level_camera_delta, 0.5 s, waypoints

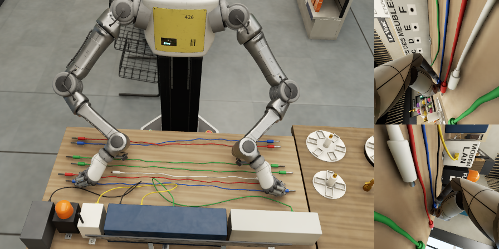R -406 1233 738, -83 56 3, -4 -1 -100, 0, tips 17 39 134, 18 62 137, 7 47 76, -11 43 68. L 414 1234 708, 83 56 -2, 2 1 100, 0, tips 17 -38 134, 17 -62 136, 7 -47 75, -11 -44 66. Base. Camera 1246, 2 76 65, 100 -3 0

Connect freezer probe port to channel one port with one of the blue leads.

R522442505501486500500t502514495i503481494m500500494r500501495 L499487501501515500499t502480492i504521491m500500495r500498494 B500500500
